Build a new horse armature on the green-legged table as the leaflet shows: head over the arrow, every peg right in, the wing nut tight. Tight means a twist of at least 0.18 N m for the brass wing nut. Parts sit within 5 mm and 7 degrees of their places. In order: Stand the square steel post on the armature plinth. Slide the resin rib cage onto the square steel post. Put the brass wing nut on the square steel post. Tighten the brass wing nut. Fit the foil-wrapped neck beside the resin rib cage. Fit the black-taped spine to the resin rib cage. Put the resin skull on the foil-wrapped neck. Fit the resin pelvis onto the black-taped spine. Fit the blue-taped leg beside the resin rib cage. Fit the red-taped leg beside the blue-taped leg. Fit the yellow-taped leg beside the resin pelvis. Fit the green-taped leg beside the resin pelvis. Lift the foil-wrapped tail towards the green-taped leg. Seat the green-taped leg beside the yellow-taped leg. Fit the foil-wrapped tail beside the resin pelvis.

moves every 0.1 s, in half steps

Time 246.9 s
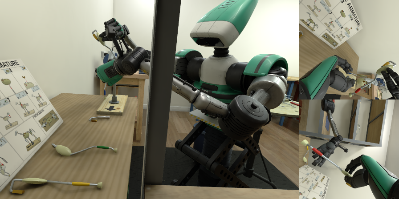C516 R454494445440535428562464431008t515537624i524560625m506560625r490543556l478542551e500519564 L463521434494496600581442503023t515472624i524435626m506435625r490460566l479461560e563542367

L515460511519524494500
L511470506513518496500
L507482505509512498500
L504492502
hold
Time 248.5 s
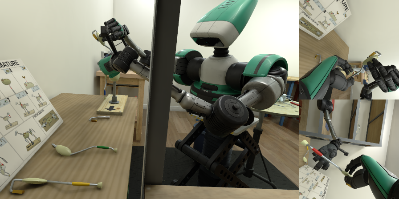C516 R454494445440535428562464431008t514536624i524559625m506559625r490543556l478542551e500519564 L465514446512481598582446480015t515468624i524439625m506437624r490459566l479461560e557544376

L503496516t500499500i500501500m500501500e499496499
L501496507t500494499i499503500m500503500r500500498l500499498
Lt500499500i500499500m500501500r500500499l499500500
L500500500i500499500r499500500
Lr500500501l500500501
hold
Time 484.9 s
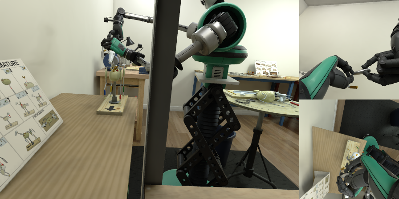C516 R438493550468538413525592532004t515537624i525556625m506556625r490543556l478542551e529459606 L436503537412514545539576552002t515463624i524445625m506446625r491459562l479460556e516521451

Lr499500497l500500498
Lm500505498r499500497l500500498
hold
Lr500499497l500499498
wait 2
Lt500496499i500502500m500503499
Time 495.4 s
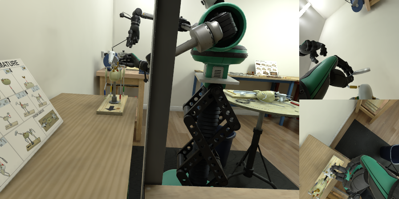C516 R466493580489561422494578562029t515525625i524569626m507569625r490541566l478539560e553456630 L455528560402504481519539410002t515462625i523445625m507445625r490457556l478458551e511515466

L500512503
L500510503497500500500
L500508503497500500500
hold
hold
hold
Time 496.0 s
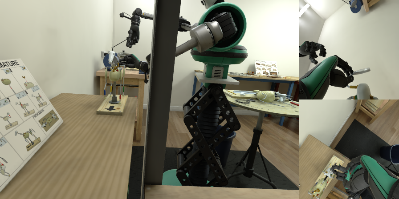C516 R466493580489561422494578562029t515525625i524569626m507569625r490541566l478539560e553456630 L456529560402504481519537409002t515462625i523445625m507445625r490457556l478458551e511515466

L498504504e494494484
L498508504
L497512505
L497514503500500497500
L497512503
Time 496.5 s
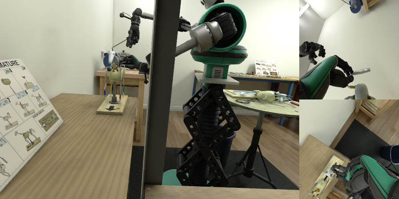C516 R466493580489561422494578562029t515525625i524569626m507569625r490541566l478539560e553456630 L456531560402505481520537409002t515462625i523446625m507445625r490457556l478458551e511515467

hold
hold
hold
hold
hold
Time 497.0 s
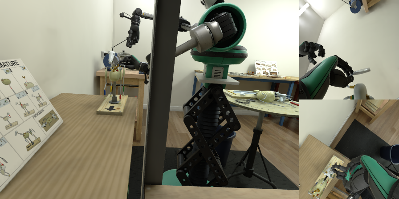C516 R466493580489561422494578562029t515525625i524569626m507569625r490541566l478539560e553456630 L456531560402506481520537409002t515462625i523446625m507445625r490457556l478458551e511515467

hold
L497508503499502501500
L497512503
L499516501499502501500
L500516503500502503500
L497516503
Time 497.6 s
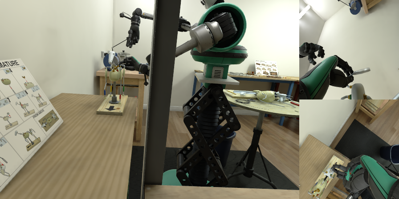C516 R466493580489561422494578562029t515525625i524569626m507569625r490541566l478539560e553456630 L456533560402504483518537409002t515462625i523446625m507445625r490457556l478458551e511516466

L497514503
L498508504500502500500
hold
hold
R490502509 Lt500494498i500503499m500503498
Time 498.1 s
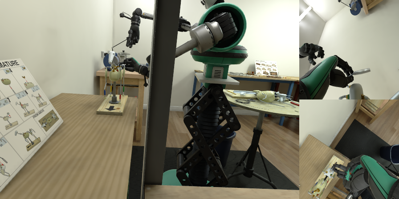C516 R466493580489561422494578562029t515525625i524569626m507569625r490541566l478539560e553456630 L456534560401503484517537409001t514461625i523446625m507445625r490457556l478458551e512516466

R482502519500498500500 L497504503t500499500i500501500m500501500
R469502531 Lt500501500i500499500m500499500
R457502541501496501500 Lt500502500i500498500m500499500
R446502551 Lt500502500i500498500m500498500
R442502555501496501500 L497504505t500503500i500497500m500497500
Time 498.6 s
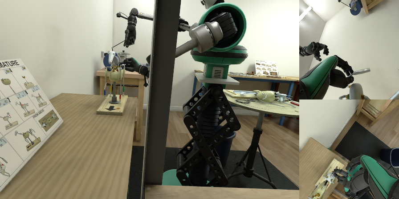C516 R459493588491562422492578562029t515525625i524569626m507569625r490541566l478539560e548456626 L456534560401503483517537409006t514464625i523443626m507443626r490457556l478458551e512516466

R442500555501496501500 Lt500507500i500492500m500493500r500501502l500501502
R448500549 L500502508t501506500i500491500r500501504l500501503
R461502537501498501500 L508498509i500494500r500503505l501502505
R475504525 L518492508t501501500i500499500r500501506l500501503
R486502515 L532484512r500500504
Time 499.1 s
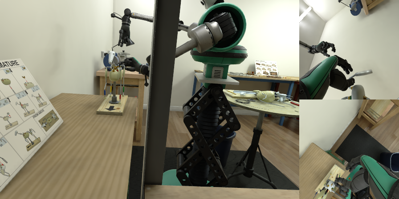C516 R448493598493562422490577563029t515525625i524569626m507569625r490541566l478539560e538458618 L458534561401504484517537409020t515470625i523435626m507436626r490460561l478460556e512516467

L540474515503502500500i500502500r500500504l501502503
L542458526509508498500r500500502e495492488
L536442532514512495500r500500502l501501503e491484490
L526424541522516494500r500500501e488480492
L520416546526520493500e486480494
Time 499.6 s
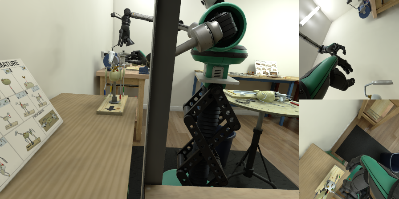C516 R448492599492563422490577563029t515525625i524569626m507569625r490541566l478539560e538458618 L467523566401507490512544411019t515470625i523437625m507436626r490460565l479462559e511514468

L516412548527522492500e486478496
L516410548527522492500
L515416543526522493500
L513426539523520496500
L508448530517514495500
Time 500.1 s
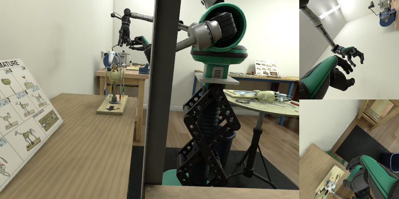C516 R448493599492563422490577563029t515525625i524569626m507569625r490541566l478539560e538458618 L472499579402514512499564423018t515470625i523437625m507436626r490460566l479461559e508509471

L504466523513508496500
L501486513
L498496507
L497502503500502500500
hold
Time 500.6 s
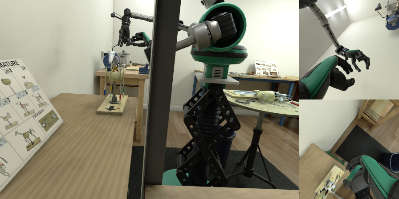C516 R448493599492563422490577563029t515525625i524569626m507569625r490541566l478539560e538458618 L473494581403515517498569427018t515470625i523437625m507436626r490460566l479461559e508508472

L497504503
hold
R494502505
R491502505 L497504505
hold
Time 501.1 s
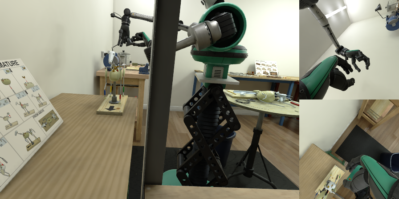C516 R448492599492563422490577563029t515525625i524569626m507569625r490541566l478539560e538458618 L473494581403515517497569427018t515470625i523437625m507436626r490460566l479461559e508508472

R494504503
hold
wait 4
L496504504
hold
hold
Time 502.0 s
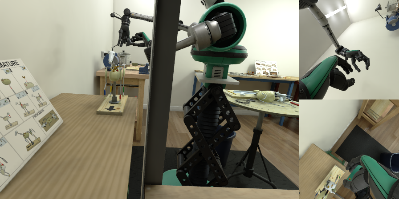C516 R448493599492563422490577563029t515525625i524569626m507569625r490541566l478539560e538458618 L473495581403515517497569427018t515470625i523437625m507436626r490460566l479461559e508508472

L498504504
hold
hold
hold
hold
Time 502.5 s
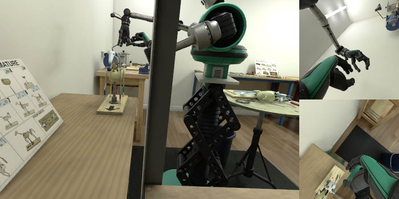C516 R448493599492563422490577563029t515525625i524569626m507569625r490541566l478539560e538458618 L473495581403515517497569427018t515470625i523437625m507436626r490460566l479461559e508508472

done
